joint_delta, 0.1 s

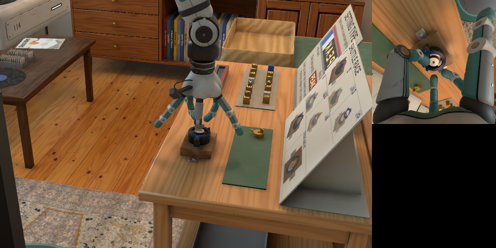R joints -13 51 104 1 24 -84, 554 118 70, 0 1 -100, -11 99 1, 33, tips 0 -26 133, 106 -34 136, 14 19 133, -14 19 132, -101 -33 138. Torso joints 862. Camera 783 -991 661, -21 86 -46, 97 25 3

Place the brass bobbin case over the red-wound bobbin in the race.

R487506449496545602515t500494501i504499497m505506500r495506500l491497492
